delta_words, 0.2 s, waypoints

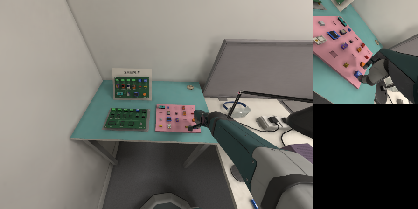R 230 552 327, 11 99 0, 4 -1 100, 14, tips 15 27 124, 15 67 126, 6 44 75. Base. Head 83 49. Camera 605, 0 76 65, 100 0 0

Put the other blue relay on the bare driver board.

R right 2 down 6 tipaway 0 close 1t500500500i500500500m500500499 B500500500 E500500
